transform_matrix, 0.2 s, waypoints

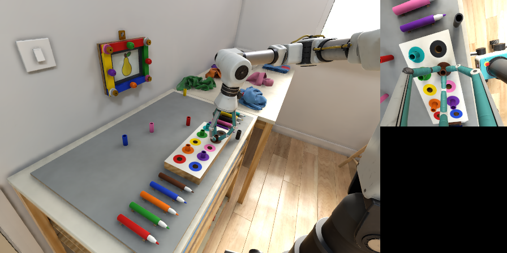R 421 -240 59, 6 -3 -100, -71 70 -6, 14, tips 0 -14 198, 10 6 198, -11 7 198. Base. Camera 234 390 529, 37 -75 -56, -86 -50 9
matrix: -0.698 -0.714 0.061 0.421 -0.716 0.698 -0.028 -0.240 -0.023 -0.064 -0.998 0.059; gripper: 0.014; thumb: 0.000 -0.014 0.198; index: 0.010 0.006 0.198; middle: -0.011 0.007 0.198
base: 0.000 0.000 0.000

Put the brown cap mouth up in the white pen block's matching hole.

matrix: -0.697 -0.714 0.060 0.420 -0.716 0.697 -0.027 -0.239 -0.023 -0.062 -0.998 0.060; thumb: 0.000 -0.015 0.198; index: 0.012 0.007 0.198; middle: -0.012 0.007 0.198
